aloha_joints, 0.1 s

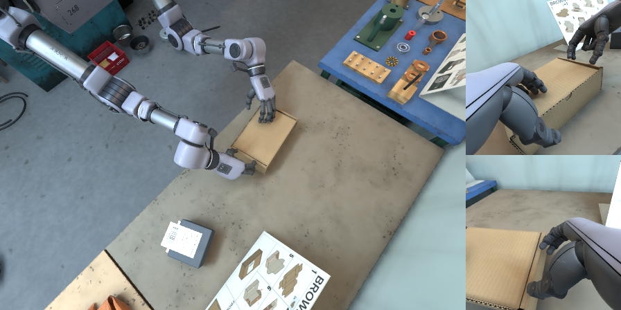R joints 43 -8 56 23 -60 17, 718 -77 87, -1 63 -78, 100 -7 -7, 61, tips 15 9 124, 24 85 125, 5 84 125, -11 40 66, -27 37 60. L joints 29 -6 82 27 -69 -12, 648 102 83, 6 -41 -91, -93 31 -20, 74, tips 15 -5 124, 24 -89 126, 5 -98 125, -16 -108 121, -37 -89 109. Torso joints 445. Base. Camera 866 -289 802, -24 26 -93, 81 58 -5
[0.505, -0.112, 1.428, 0.471, -1.202, -0.215, 0.77, 0.015, -0.005, 0.124, 0.024, -0.089, 0.126, 0.005, -0.098, 0.125, -0.016, -0.108, 0.121, -0.037, -0.089, 0.109, 0.758, -0.139, 0.985, 0.395, -1.050, 0.305, 0.63, 0.015, 0.009, 0.124, 0.024, 0.085, 0.125, 0.005, 0.084, 0.125, -0.011, 0.040, 0.066, -0.027, 0.037, 0.060, 0.445, 0.000, 0.000, 0.000]

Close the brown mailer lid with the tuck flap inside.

[0.504, -0.111, 1.427, 0.468, -1.208, -0.210, 0.75, 0.015, -0.004, 0.124, 0.024, -0.089, 0.126, 0.005, -0.094, 0.125, -0.016, -0.103, 0.123, -0.037, -0.090, 0.109, 0.749, -0.142, 0.992, 0.391, -1.047, 0.305, 0.62, 0.014, 0.011, 0.125, 0.024, 0.085, 0.125, 0.005, 0.084, 0.125, -0.011, 0.040, 0.066, -0.027, 0.037, 0.059, 0.445, 0.000, 0.000, 0.000]
